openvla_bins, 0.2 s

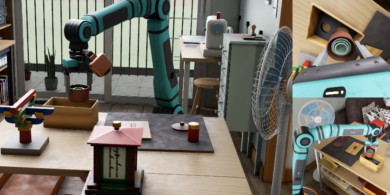R -261 -32 1843, -3 96 26, 82 -13 56, 82. Camera 613, 3 -96 -27

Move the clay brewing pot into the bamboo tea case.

128 135 130 128 128 128 165
